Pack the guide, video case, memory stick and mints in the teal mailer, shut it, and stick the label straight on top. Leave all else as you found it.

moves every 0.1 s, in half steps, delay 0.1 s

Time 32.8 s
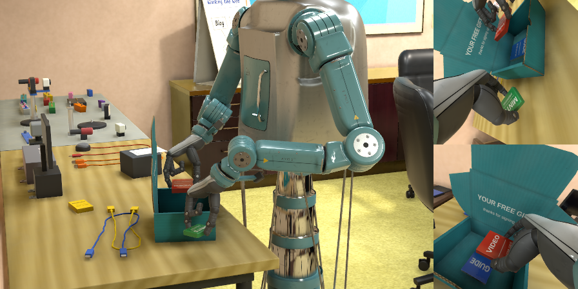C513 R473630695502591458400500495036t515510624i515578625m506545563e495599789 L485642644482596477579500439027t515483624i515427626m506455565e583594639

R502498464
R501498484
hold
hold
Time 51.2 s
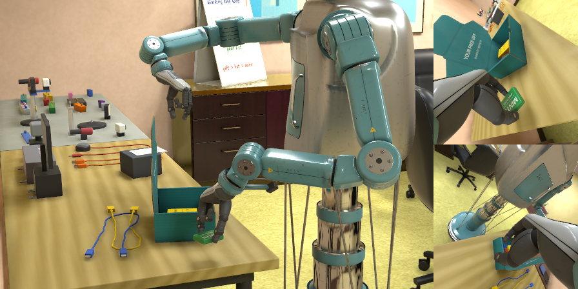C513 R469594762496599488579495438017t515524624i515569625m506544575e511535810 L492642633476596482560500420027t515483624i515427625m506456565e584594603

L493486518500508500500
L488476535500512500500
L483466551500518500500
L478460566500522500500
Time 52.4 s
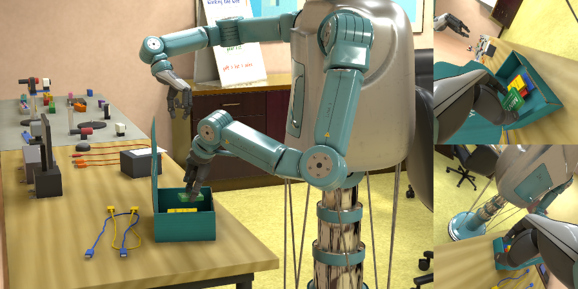C513 R469594762496599488579496438017t515524624i515569625m506544575e511535810 L479628675471595494520500402027t515483624i515427625m506456565e552598619

L476504568502520500500t500491499i501508498m500500499
L483502547502516502500t500489499i501510498
L490502529500510502500t500491499i501508499m500499498
L497500514500504500500t501489498i501509498
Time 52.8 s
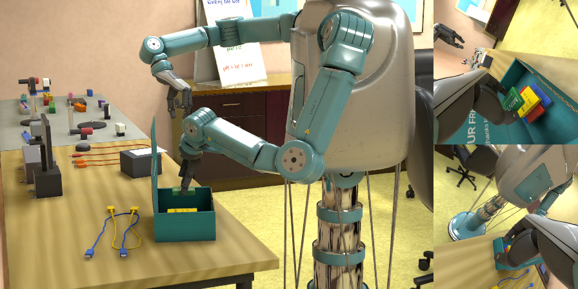C513 R469594762496599488579496438017t515524624i515569625m506544575e511535810 L475629688470595498506500400026t514483624i515427625m507456564e544597625

L498500504t501491499i501508499
Lt501494499i501506499
Li501507499m500501501
Li500506499
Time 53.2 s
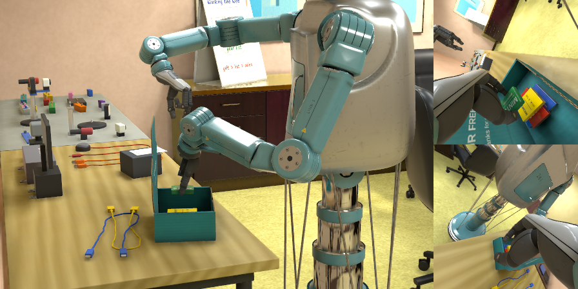C513 R469594762496599488579495438017t515524624i515569625m506544575e511535810 L474629689470595498505500400027t515482624i516427625m506455563e543597626

L500510500t500493499i500507499
L500522498t501491499i501509498
L502540498t500490499i501510498
L502552498500498500500t500488499i501511498m500499499
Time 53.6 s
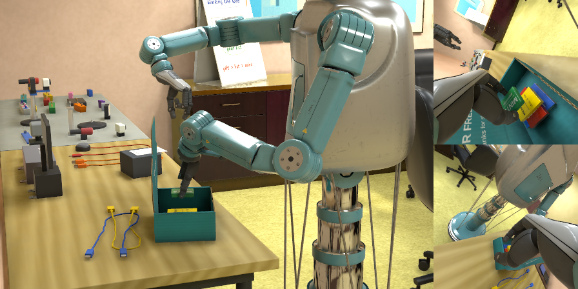C513 R469594762496599488579495438017t515524624i515569625m506544575e511535810 L474634689470595498505500400026t515483624i515427625m507456564e545597626

L500548498t501487498i501512498e515510509
L500538500t501486498i501513498
L500524500t501491499i501509499
L500512500t501495499i501505499
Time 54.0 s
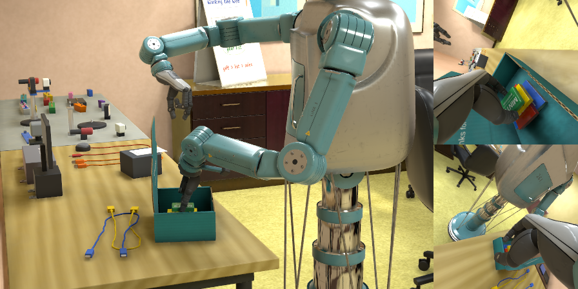C513 R469594762496599488579495438017t515524624i515569625m506544575e511536810 L474642689470595498506500400026t514482624i515427625m506455563e547599627

L500504500t500498500i500502500
L500500500t500501500i500500499
L500498500t500501500i500499500
L500496500t500501500i500498500
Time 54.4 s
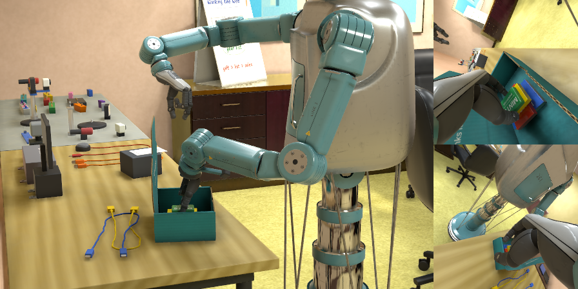C513 R469594762496599488579495438017t515524624i515569625m506544575e511536810 L474643689470595498506500400029t514484625i515426625m506455563e547599627

Lt500502500i500498500
Lt500504500i500496500
Lt500503500m500501502
Lt500501500i500497500m500502506
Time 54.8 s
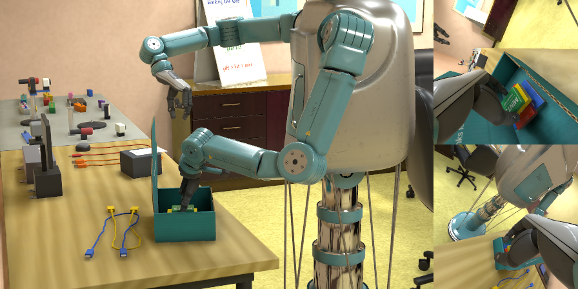C513 R469594762496599488579495438017t515524624i515569625m506544575e511536810 L474643689470595498506500400034t514487625i515422625m506455563e547599627

R500500498 L500498500t501500500m500502507
R495500490 L500490500t501499500m500501507
R492500476 L500480498m500500505
R485500457 L500462494m500499504
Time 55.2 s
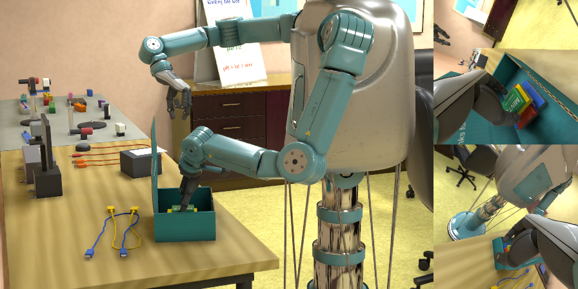C513 R468594759497599488579495438017t515524624i515569625m506544575e509536808 L474640689470595498506500400033t515486625i515420625m506457572e547599627

R478500439 L497444488500502500500t500497500i500503500
R471500424 L494430476500514498500t500492500i500508500
R466502412e459500431 L494424464500524494500t500498500i500502500
R466502408e459498421 L491422453499530492500t500493499i500506499m500500499
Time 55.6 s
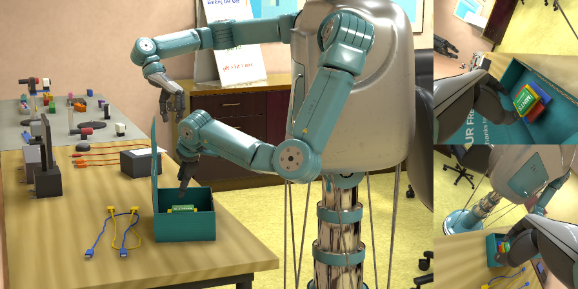C513 R462594744497599488579495439017t515524624i515569625m506544575e502537796 L474626684471596501497500400026t515481625i515426625m506456574e541595622

R466500410 L490422447499532492500t500497500i500504500m500500501
R470500418 L490422445499534492500t500496500
R475500431500498502500 L490422445499534492500t500497500i500503500m500500501
R481500451 L488426445497532492500t500496499i500504499m500500499e449454483
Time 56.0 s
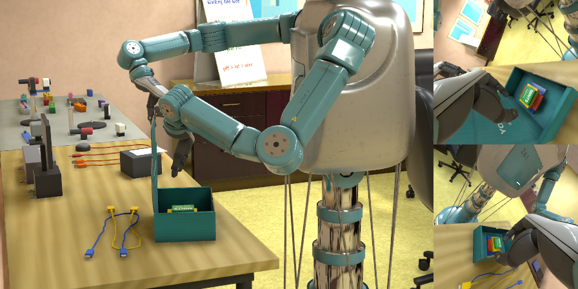C513 R456594726497599489579496439017t515524624i515569625m506544575e495538779 L472609673477597507473500404020t515478624i515429625m507456575e530585615

R488500469 L484430447497532492500t500499500i500501500m499500500e447452487
R495500486 L479442451497534490500t500498500i500502500e447438481
L473454454497534490500t500493499i501507499m500500498e446426477
L465470456499532492500t500499500i500501500m501500500e449426487
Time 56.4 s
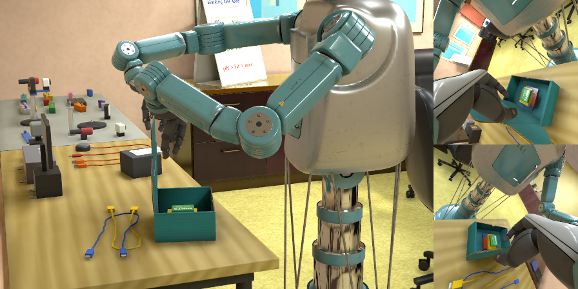C513 R454594722496599489579496439017t515524624i515569625m506544575e494538774 L469598663484598509452501412016t515475624i515432625m506456574e522577612

L461484460499532492500t500502501i500498501m500500501e452432503
L464492466498528494500i499496501e457438513
L468496474498524496500t500502500e463444516
L477500481498518496500e473458518
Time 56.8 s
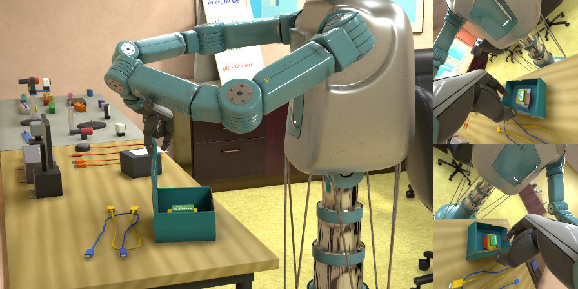C513 R454594722496599488579496439017t515524624i515569625m506544575e494538774 L460594655493599512432504426017t515476625i515431626m506456574e510559613

L485502489500510498500e481472513
L492500495
hold
L500502500498500500500
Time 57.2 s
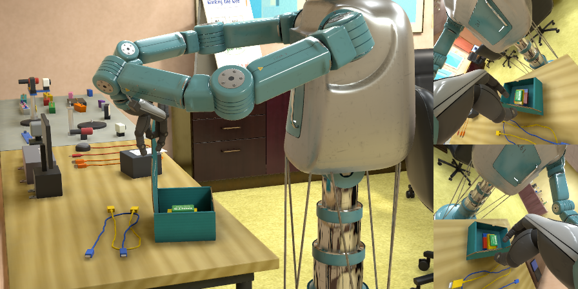C513 R454594722496599488579496439017t515524624i515569625m506544575e494538774 L458594653494599512429504430017t515476624i515431626m506456575e507555615

hold
hold
hold
R498510504500502500500 L496510506500502500500
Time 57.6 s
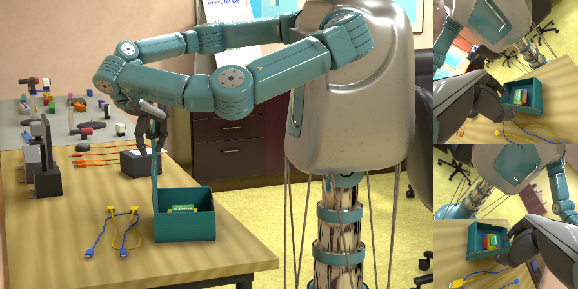C513 R454594722496599488579496439017t515524624i515569625m506544575e494538774 L458594653494599511429504430017t515476624i515431626m506456575e507555615

R497524508498504500500 L493524511500502498500e493492511
R498538504 L495536510
R500546500500504500500 L498544506500498500500
R502544496498514498500 L500546502504488500500
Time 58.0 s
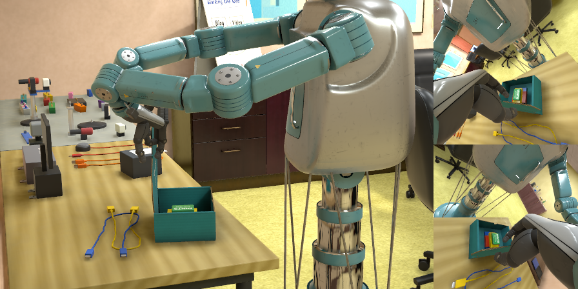C513 R454600723496599488578495438017t515524624i515569625m506544575e494541774 L457600655495599511429504430017t515476624i515431626m506456575e506554617

R500540498496526498500e510518525 L500540500506476502500
R500528502494532500500e513510543 L500528500506468502500
R500514502494534500500 L502514500506464500500
R504504502494536500500 L504506500506462500500
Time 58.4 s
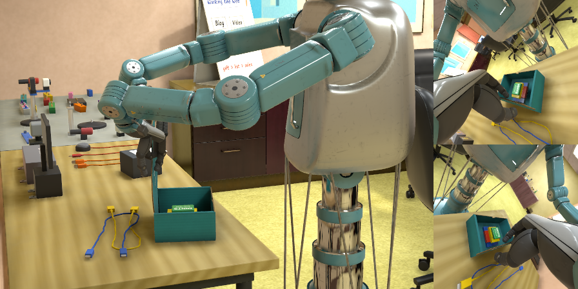C513 R454608723494599485562493422017t515524624i515569625m506544575e497545781 L457608655492599514446508416017t515476624i515431626m506456575e512562612

R506502502494538500500t500502500i500499500 L508502499506462502500t500498500i500502500
R508500501494538500500t501503500i501498500m500500499 L510500499504464502500t500496499i500505499m500500499
R512500499496536502500t500502500i500499500m500499500 L512500499504464502500t500499500i500501500m500500499
R516500499498536502500t500503500i500498500 L514500503502462502500m501500500
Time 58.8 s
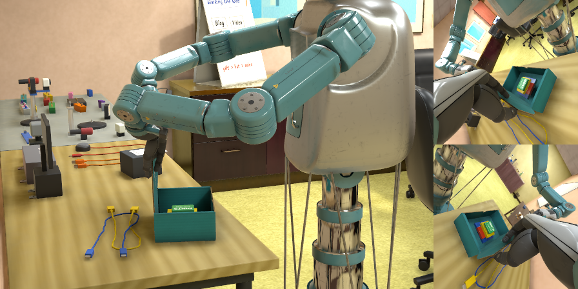C513 R455608723489598485538490408015t515526624i516568625m506544574e502546794 L459608655487598514470510405014t515474624i515434625m506456574e520568603

R518500497498538502500t501508499i501493499m500500497e519484545 L516500505500462502500t500499500i500502500m500500501
R518500495500536502500t502513497i501489497m500500497 L516500507498464502500t501496500i500503500
R516500493502532500500i501491498m500500497 L517500509498468500500i500505500
R515498489504526500500t502510498m500500497 L515500511496474500500i500505500
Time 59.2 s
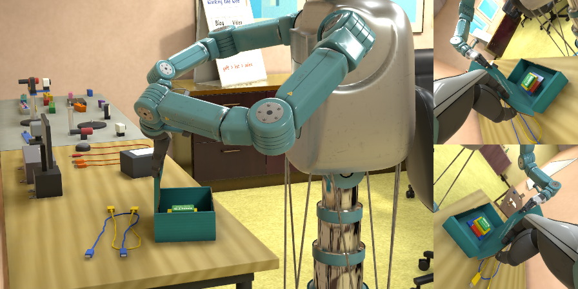C513 R459608723484598489513491401007t514529624i516560624m506543571e506542802 L462608656483598509497509400013t514474624i515435626m506457574e529571596

R515498489506520500500t502510498i500495499m500500497 L513500513494480500500t501494500i500505500e511498487
R511498489508512499500t502511497i500494498m500500497 L511500515492488499500i500505500
R507500489506506500500t502512497i500494499m500500497 L507500514494494498500t502493500i501506500
R505500490506504502500t502512497i501495499m500500497 L505500512494498498500t502492499
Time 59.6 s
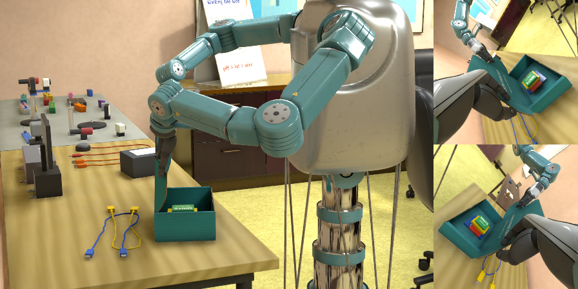C513 R461608721483598495503496400002t514532623i516556623m507543567e505538802 L464608658482598503507504400010t513474625i516441626m506457574e531571594

R505498488506502502500m500500497 L505500512494500498500t502491499
R509498479504500500500t502512497i501496499 L507500522t502490499
R512500471504498500500t502512497m500501498 L510500529498500500500t502494499i500501500
R516500467502498506500i500497499e487484479 L514502533498502506500t502490497i501506498m500500499
